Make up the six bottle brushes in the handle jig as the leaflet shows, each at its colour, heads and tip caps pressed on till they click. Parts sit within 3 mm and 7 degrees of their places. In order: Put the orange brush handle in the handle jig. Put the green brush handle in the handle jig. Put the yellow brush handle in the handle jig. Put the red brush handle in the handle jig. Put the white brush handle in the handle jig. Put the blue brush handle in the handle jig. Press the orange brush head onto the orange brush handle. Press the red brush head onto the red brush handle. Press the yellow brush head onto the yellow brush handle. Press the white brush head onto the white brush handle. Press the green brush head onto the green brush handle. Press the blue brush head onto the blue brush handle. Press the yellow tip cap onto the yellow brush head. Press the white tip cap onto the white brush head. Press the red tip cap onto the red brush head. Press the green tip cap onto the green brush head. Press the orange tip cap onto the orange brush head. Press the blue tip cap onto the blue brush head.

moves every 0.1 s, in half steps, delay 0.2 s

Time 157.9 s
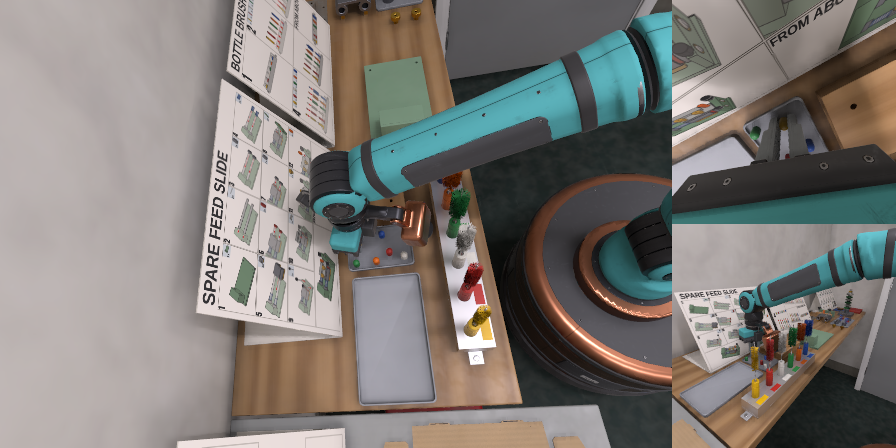C562 R481681326501600500522500597012

R503470500
R501450499
R504434496
R510428490499500499500
R517422480499500496500
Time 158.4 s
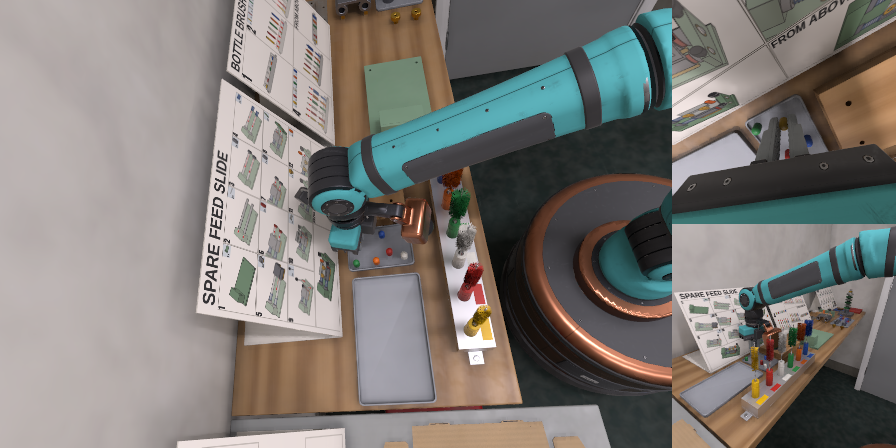C562 R481674326500600500522500597012

R531416466497498492500
R546406447497498489500
R565398432496498490500
R582398420
